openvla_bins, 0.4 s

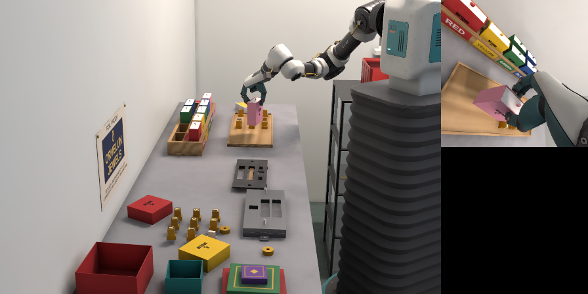R 131 -170 2227, 11 80 59, -93 -12 34, 31, tips 13 25 124, 23 71 125, 6 71 125, -10 43 56, -22 42 51. Base. Camera 738, 0 -94 -34

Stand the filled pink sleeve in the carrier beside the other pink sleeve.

128 128 128 128 128 128 43 128 128 128 128 128 128 128 128 128 128 128 128 128 128 128 101 80 139
